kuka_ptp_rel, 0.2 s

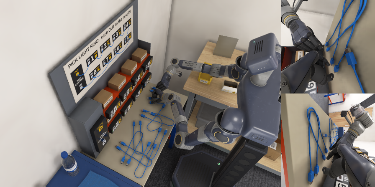R joints 47 50 -68 51 103 -73 -151, 579 -209 55, 61 35 -71, -50 87 0, 15, tips 15 26 125, 15 68 126, 7 43 74, -10 40 66, -21 39 60. L joints -10 33 -52 64 -15 -43 -7, 571 -106 40, 65 28 -71, -40 91 0, 16, tips 15 -25 124, 15 -68 125, 6 -44 74, -10 -40 66, -21 -39 60. Torso joints 654. Base. Camera 193 839 1280, 30 -58 -76, -89 -46 1

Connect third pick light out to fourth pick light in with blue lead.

R: PTP_REL {A1 0.06, A2 -0.01, A3 0.02, A4 -0.02, A5 0.00, A6 -0.06, A7 -0.06}
R: GRIP(15.6)
L: PTP_REL {A1 0.28, A2 0.04, A3 0.01, A4 -0.06, A5 0.24, A6 0.23, A7 -0.33}
L: GRIP(15.5)
